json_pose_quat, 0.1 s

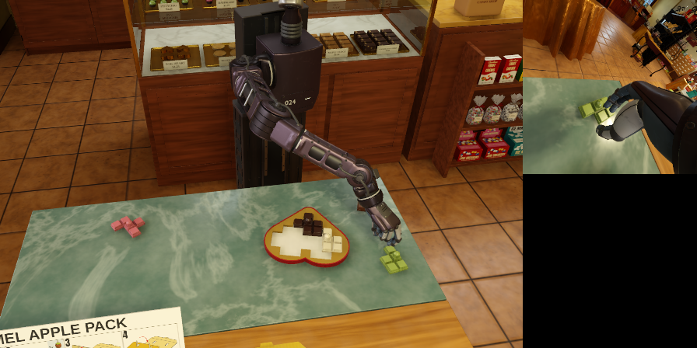R 639 10 66, 0 -1 -100, 90 45 -1, 31, tips 13 18 104, 20 61 105, 6 61 105, -8 34 55, -18 33 49. Camera 1318 -619 1007, -71 29 -64, 38 93 0
{"arm": {"position": [0.639, 0.010, 0.066], "rotation": [0.000, -0.527, -0.850, 0.004], "gripper": 0.031, "thumb": [0.013, 0.018, 0.104], "index": [0.020, 0.061, 0.105], "middle": [0.006, 0.061, 0.105], "ring": [-0.008, 0.034, 0.055], "little": [-0.018, 0.033, 0.049]}}

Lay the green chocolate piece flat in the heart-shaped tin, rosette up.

{"arm": {"position": [0.668, 0.034, 0.059], "rotation": [0.002, -0.595, -0.804, 0.002], "thumb": [0.013, 0.017, 0.104], "index": [0.021, 0.061, 0.105]}}
